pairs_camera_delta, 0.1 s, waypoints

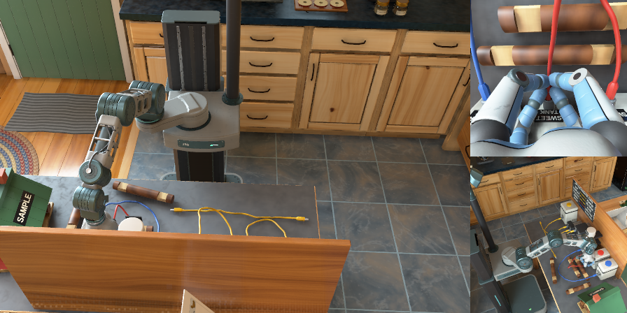R -426 295 1558, -2 66 75, 67 57 -48, 5, tips 0 -9 156, 12 0 158, 0 15 155, -16 0 155. Base. Camera 1401, 1 -68 -73

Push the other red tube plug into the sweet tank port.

position x=+0 y=+0 z=-1 rotation rx=+0.0 ry=+0.1 rz=-0.1 grip=-2 thumb thumb_x=+0 thumb_y=-8 thumb_z=-1 index index_x=+2 index_y=+0 index_z=-4 middle middle_x=+0 middle_y=+0 middle_z=-2 ring ring_x=+0 ring_y=+0 ring_z=-2 | base forward=+0 left=+0 turn_left=+0.0
